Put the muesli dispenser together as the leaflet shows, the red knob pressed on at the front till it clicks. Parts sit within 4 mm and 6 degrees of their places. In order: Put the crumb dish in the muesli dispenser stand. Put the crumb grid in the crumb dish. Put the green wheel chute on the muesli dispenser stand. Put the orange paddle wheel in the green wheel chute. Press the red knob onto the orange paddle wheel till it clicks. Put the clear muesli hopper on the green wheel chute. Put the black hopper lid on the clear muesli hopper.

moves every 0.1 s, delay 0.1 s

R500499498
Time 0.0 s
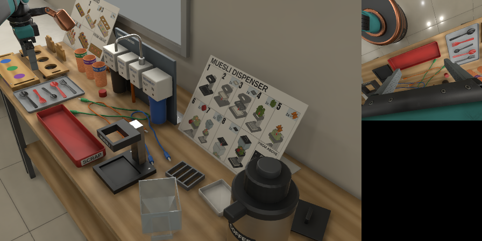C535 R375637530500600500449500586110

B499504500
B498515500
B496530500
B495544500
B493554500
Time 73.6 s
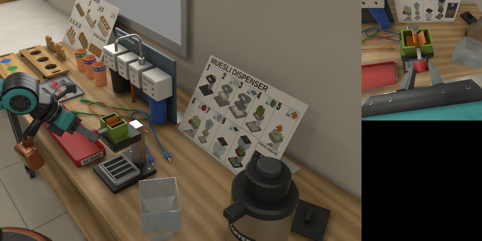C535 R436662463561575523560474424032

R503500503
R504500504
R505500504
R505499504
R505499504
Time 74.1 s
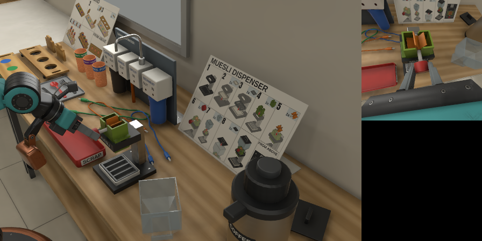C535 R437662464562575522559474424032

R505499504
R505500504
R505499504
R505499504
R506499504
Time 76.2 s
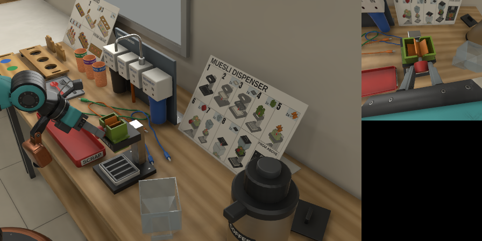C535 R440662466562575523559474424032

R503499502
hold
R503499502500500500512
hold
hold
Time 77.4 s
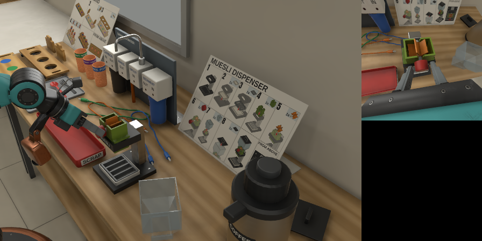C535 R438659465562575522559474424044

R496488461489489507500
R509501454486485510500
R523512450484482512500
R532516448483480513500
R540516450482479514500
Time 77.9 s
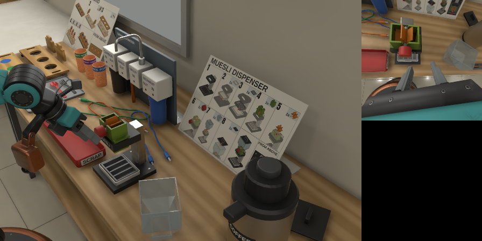C535 R441658448547586519577470443044

R547515454483478514540
R553513459483477514540
R556511463485477514540
R558509466486476515540
R558508468487476515524
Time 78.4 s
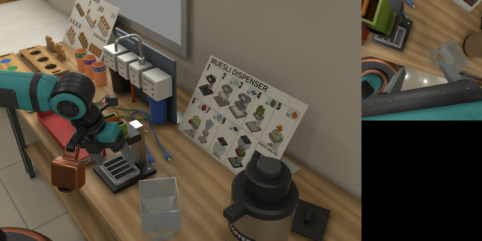C535 R461663432525596510595478477107

R557507469488476515500
R553506470490477515500
R544509475492480513500
R534515481495485511500
R521517488497490507500
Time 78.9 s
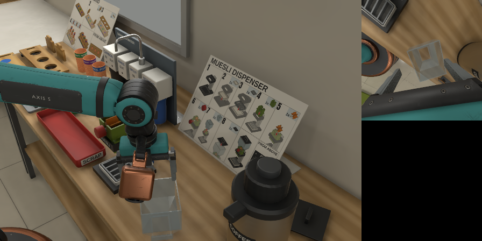C535 R482667420503600501600497509110

R510516494
R503510498
hold
R499501500
hold
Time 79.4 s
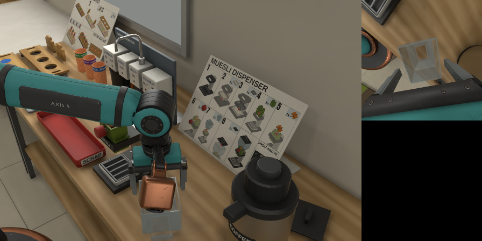C535 R485671419500600500599500513110

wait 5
R498498501
hold
hold
hold
R499508500
R498517500
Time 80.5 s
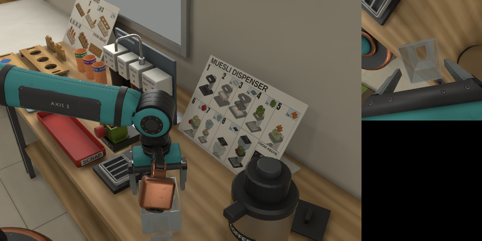C535 R485672419500600500599500513110

R498526500
R498528500
R499525500
R499519500
R499511500
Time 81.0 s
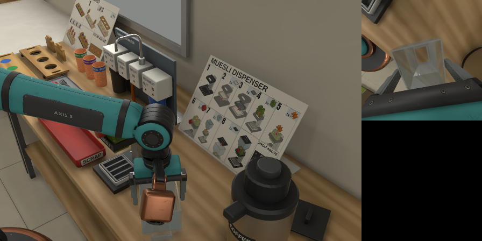C535 R485682419500600500599500513110

hold
hold
R499499500500500500479
hold
hold
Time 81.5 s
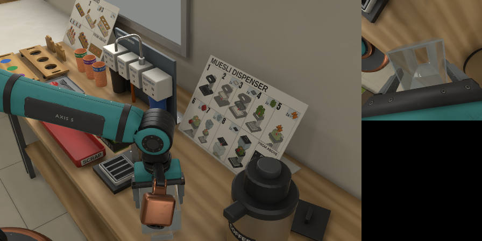C535 R484684419500600500599500513099

hold
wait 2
R498488501
R498476502
R494460507500498499500
R489450513500497500500
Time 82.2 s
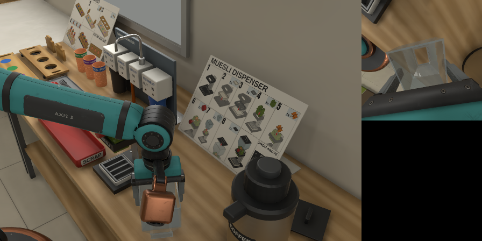C535 R484678419500600500599500513099

R482446522500494500500
R477445530500493500500
R473446536500491500500
R471447538500490500500
R471446539500489500500
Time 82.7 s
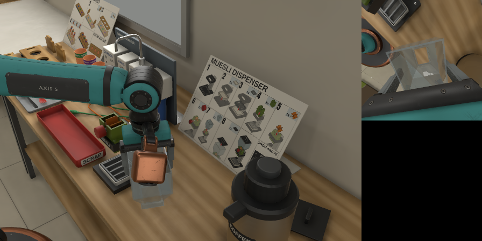C535 R476657430500600500597500523099

R471446539500489500500
R472445538501488500500
R474444537501486500500
R476444537501483500500
R476447539500481500500
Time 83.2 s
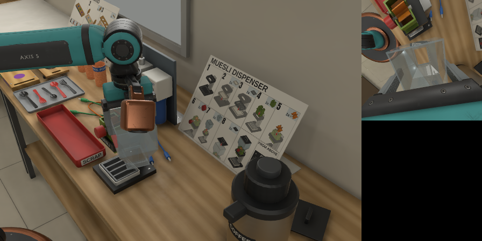C535 R465636446500600500591500540099

R473457545500482500500
R469469551501484500500
R467480554501487500500
R467489553501490500500
R472501544501493500500
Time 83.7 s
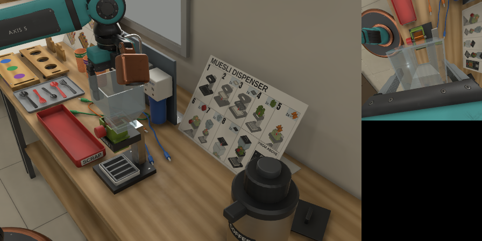C535 R454624465500600499581500559099

R478511533
R487516519
R493516510500499501500
R497510503
hold
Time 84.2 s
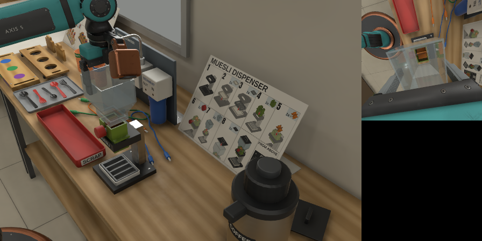C535 R449629474500600500578500562099

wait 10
R499499499
R500500498
R500501498
R500503499
R499504499
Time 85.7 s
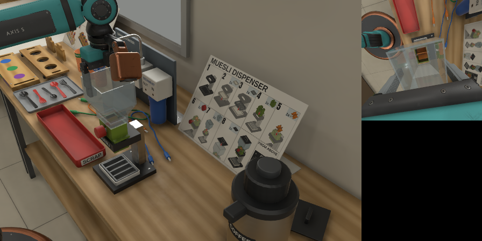C535 R449630473499600500578501562099

R499505499
R498505499
R499506500
R499506500
R499506500
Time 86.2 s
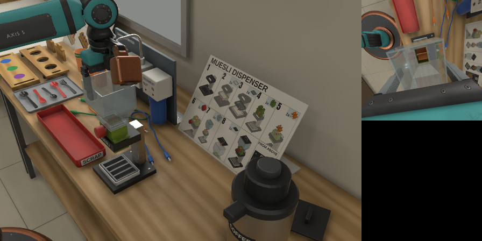C535 R449633473500600500578501562099

R499504500
hold
hold
R499500499500500500510
hold
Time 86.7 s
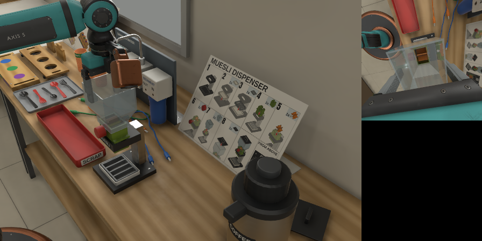C535 R449634473499600500578501562099

hold
hold
R499499500
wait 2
R499488500
R500476500
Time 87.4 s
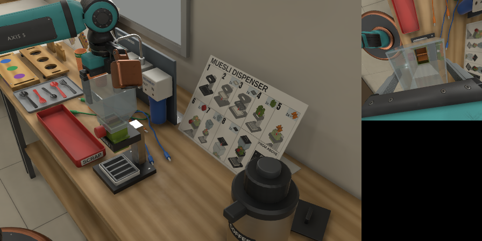C535 R449634473499600500578501562109

R504461499500500499500
R512454497
R531462492499498497500
R550478488498497496500
R564493485496496496500
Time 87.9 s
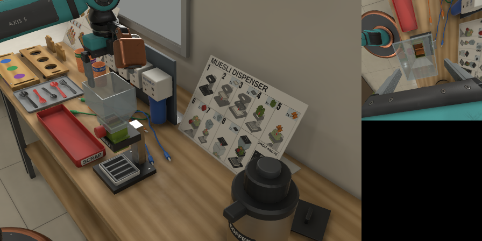C535 R457619472502600499578499563109

R570501484496496496500
R570505483496496495500
R570508483497496495460
R569511483497496495460
R569514485497497496460
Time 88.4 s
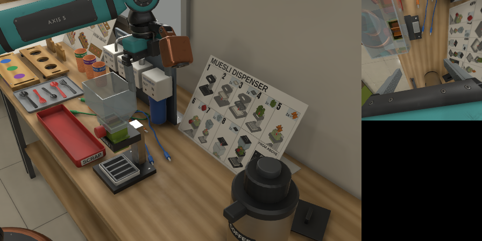C535 R485621465508600495574498568086

R569518485498498497500
R567521486498498497500
R566525486
R564527487
R563530487
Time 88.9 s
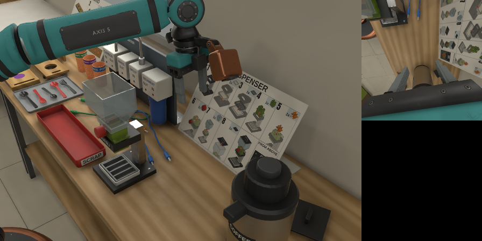C535 R512630460511599493572497570068

R562532487500500499500
R560533488
R560533488501500498500
R559535487
R558536486500499497500
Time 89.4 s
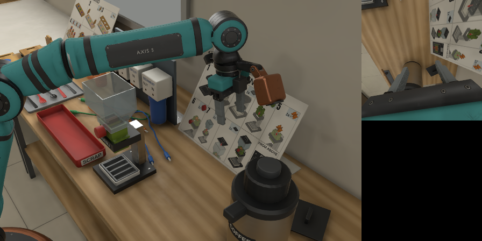C535 R537644455512599493572496570068

R557537483498498496500
R556538481497497495500
R554539478495495493500
R552541475494494492500
R550542472493492490500
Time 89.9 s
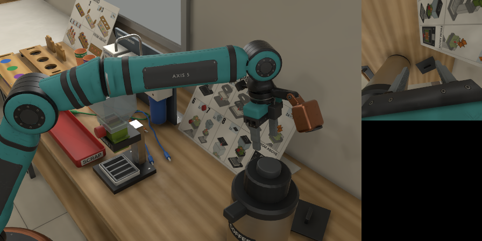C535 R560660447518598490568495573068

R548543469492491489500
R546544467490490488500
R543544465488490487500
R540543464487489486500
R537542466487489487500
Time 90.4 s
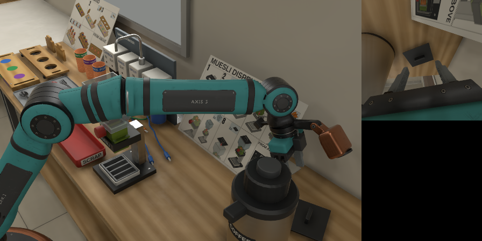C535 R579678433534592481557496582068

R529538473489491489500
R520535481492494492500
R511527489495496495500
R504520494497498497500
hold
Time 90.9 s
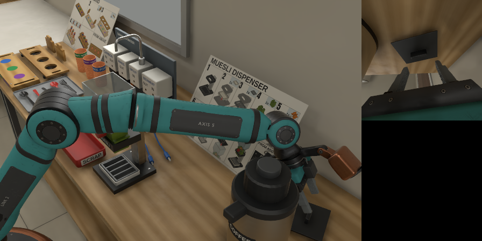C535 R588692426546585475549500587068

R499504500
hold
hold
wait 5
R498504500
R497512499
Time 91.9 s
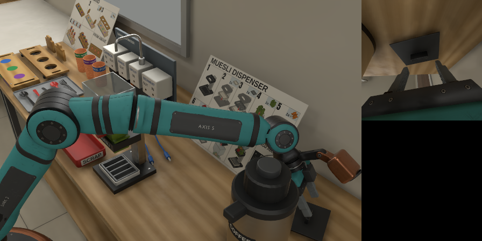C535 R588694425546585474549500587068

R497520499
R497523499
R498520500
R498515500
R499508500
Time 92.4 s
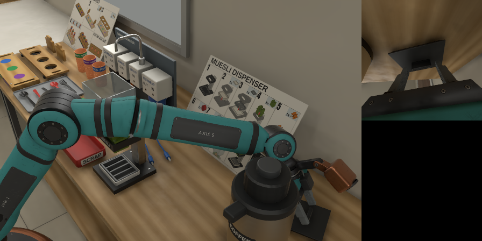C535 R587702425546585474549500587068

hold
hold
R499498500500500500471
hold
hold
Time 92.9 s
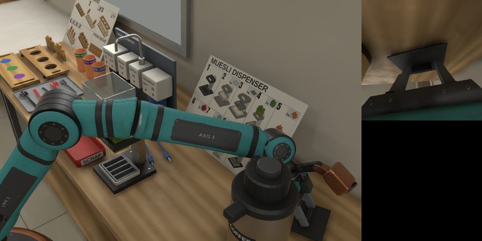C535 R587703425546585474549500587049

hold
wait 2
R498487501
R497474502
R492457505500499500500
R486447510500497500500
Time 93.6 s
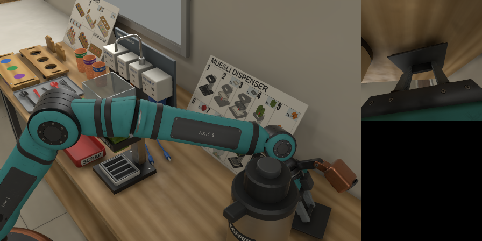C535 R587697425546585474549500587049

R477442517500496501500
R470440523500495501500
R464441527500494502500
R461442529501493502500
R460443530501492502500
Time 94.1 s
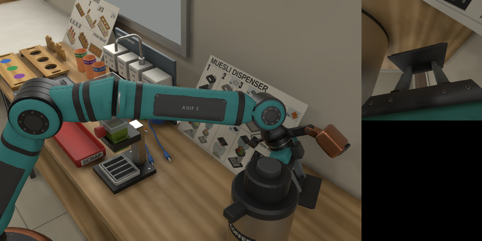C535 R576675434546586478542501591049

R458444529501492502500
R456446528500491502500
R453448527500490502500
R450450526501489502500
R447452524501487503500
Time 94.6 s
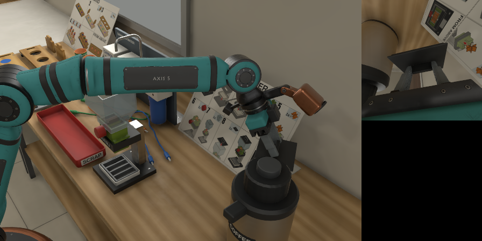C535 R559654445546587484530502595049

R443455524501486503500
R441458522501484503500
R438461520501483502500
R436464519502483502500
R434466518501482502500
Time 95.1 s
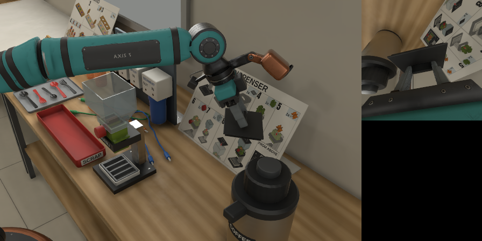C535 R535638454546589495509501600049

R433468518501481501500
R433468517501481501500
R433469517502481500500
R433469516502481500500
R433469516502481499500
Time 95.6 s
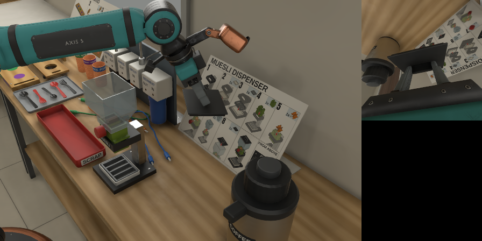C535 R509625461545589508483500599049

R432471516502481499500
R431473516502481498500
R430476516501482498500
R429479516501482498500
R428483515501483497500
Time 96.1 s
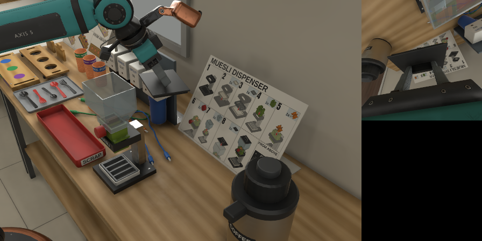C535 R482615467544588521458499591049

R428488514502484497500
R428492513502486497500
R432497513502487497500
R444507510501490498500
R458516507501492499500
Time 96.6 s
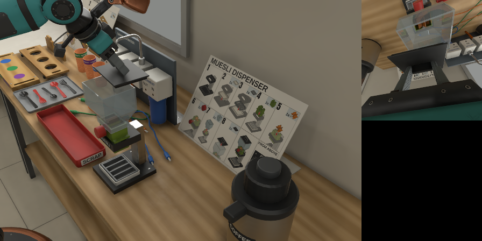C535 R455613473543585531441500581049

R475520504
R487517501
R495510500
hold
hold
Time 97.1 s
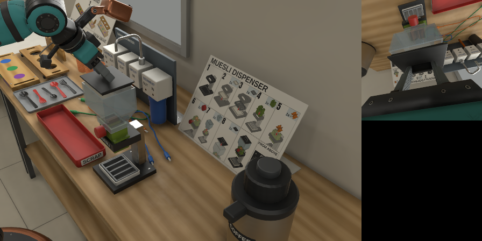C535 R449619474541585533438500578049

R499499499500500499500
hold
hold
hold
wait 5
R499500499
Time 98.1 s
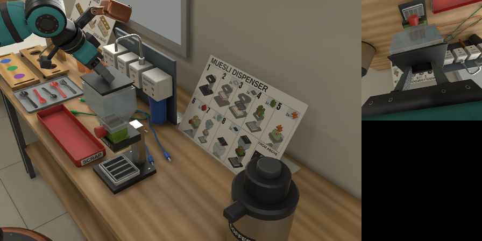C535 R449619474542585533438500578049

hold
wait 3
R499499499
R500500498
R500501498
R500503499
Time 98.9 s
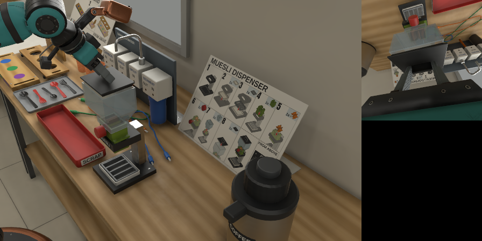C535 R449620473542585533438500578049

R500504499
R499505499
R499505499
R499506500
R499505500
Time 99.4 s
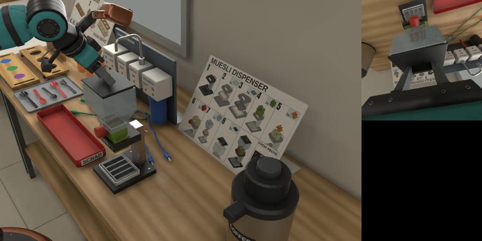C535 R449622473542585533438500578049

hold
hold
hold
R499499499
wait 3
R499499500500500500515
hold
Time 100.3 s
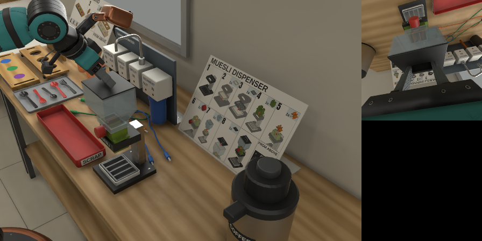C535 R449623473542585533438500578050

hold
hold
R497496498500500500540
R494489495500500500540
R487480490500500500525
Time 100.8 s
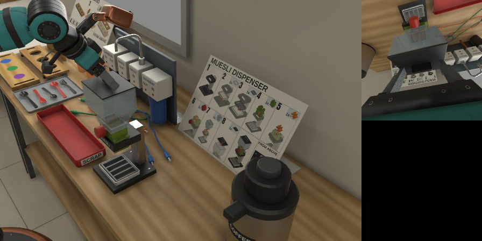C535 R449622473542585533438500578104

R479469483
R471463477
R464465471
R459470468
R458476467
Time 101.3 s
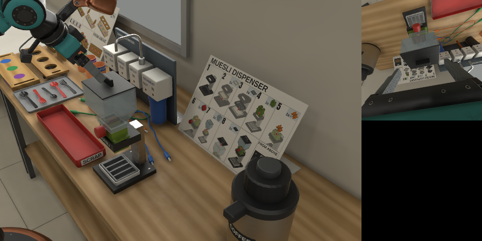C535 R438610464542585533438500578110

R462480471500500500500
R470485477
R480490484
R489495491
hold
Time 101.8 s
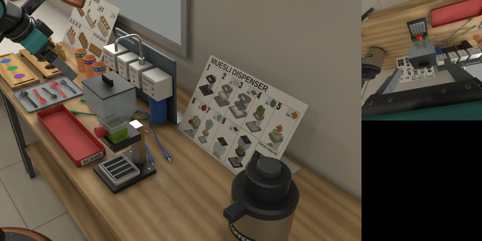C535 R426604455542584533438500578110

hold
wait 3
R500499499
R501499499
hold
hold
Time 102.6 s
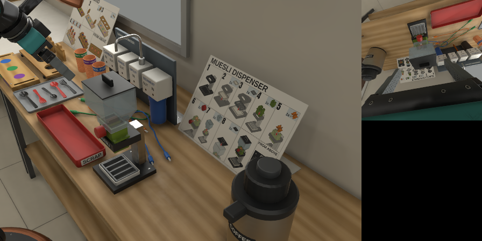C535 R426604455542585533438500578110

hold
hold
hold
hold
hold
